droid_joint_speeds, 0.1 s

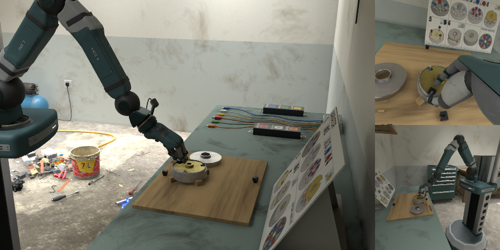R joints 3 29 123 -16 42, 606 3 887, 25 39 -89, 82 -58 -2, 12, tips 15 28 125, 15 66 126, 7 43 71. Torso joints 601. Base. Camera 773 -1189 1382, -11 95 -31, 99 12 0

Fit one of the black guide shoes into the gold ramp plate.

[0.00, -0.16, 0.02, 0.14, 0.00, 0.88, 0.000, 0.000, 0.000, 0.000, 0.000, 0.000, 0.000, -0.001, 0.010, 0.000, 0.000, 0.000, 0.00]
